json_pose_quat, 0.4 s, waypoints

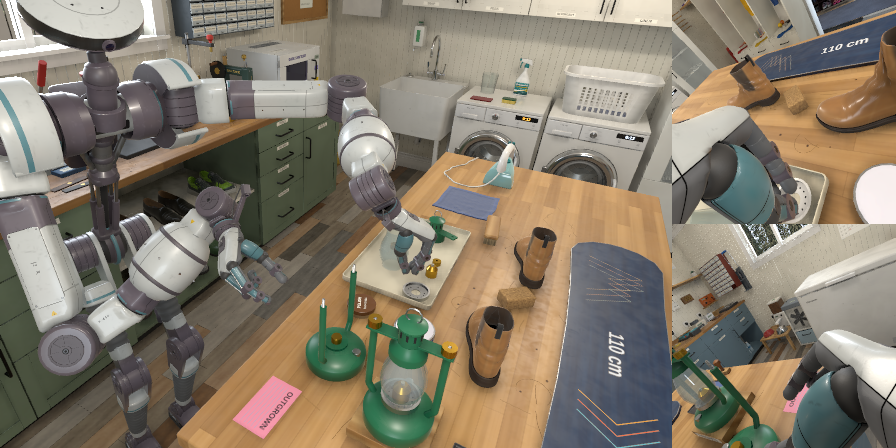R 593 64 154, 80 32 -51, 36 -93 -1, 35, tips 22 20 153, 21 95 154, 9 54 93. L 749 390 121, 0 1 -100, -52 -85 0, 2, tips 21 -44 153, 30 -66 155, 6 -68 155. Base. Camera 1193 -442 772, -56 66 -50, 75 66 4
{"right": {"position": [0.593, 0.064, 0.154], "rotation": [0.096, -0.855, -0.157, -0.485], "gripper": 0.035, "thumb": [0.022, 0.020, 0.153], "index": [0.021, 0.095, 0.154], "middle": [0.009, 0.054, 0.093]}, "left": {"position": [0.749, 0.390, 0.121], "rotation": [0.003, -0.963, 0.271, 0.002], "gripper": 0.002, "thumb": [0.021, -0.044, 0.153], "index": [0.030, -0.066, 0.155], "middle": [0.006, -0.068, 0.155]}, "base": [0.000, 0.000, 0.000]}

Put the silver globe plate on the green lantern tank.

{"right": {"position": [0.593, 0.065, 0.154], "thumb": [0.021, 0.020, 0.153], "index": [0.021, 0.096, 0.154]}, "left": {"position": [0.746, 0.431, 0.095], "rotation": [0.003, -0.969, 0.245, 0.004], "gripper": 0.035, "thumb": [0.021, -0.029, 0.153], "index": [0.030, -0.087, 0.155], "middle": [0.006, -0.087, 0.154]}}
